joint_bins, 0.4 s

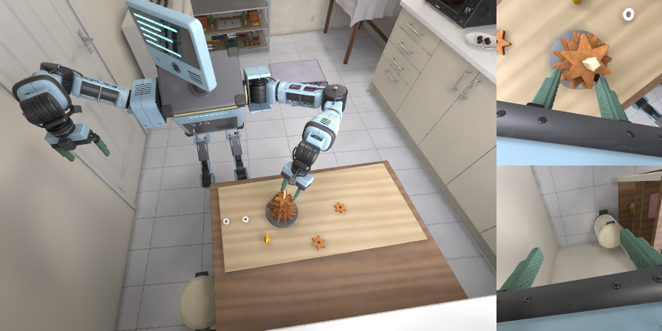R joints 28 126 28 101 131 -102 25, 392 -407 1152, 0 0 -100, 0 100 0, 110. L joints 137 61 -102 105 -79 70 -10, 545 284 923, 20 -27 -94, -79 -61 1, 51. Torso joints 341. Base. Camera 973 90 1769, -57 5 -82, 16 99 -5

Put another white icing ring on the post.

128 128 128 128 128 128 128 255 142 126 127 127 136 137 132 117 128 128 128 128
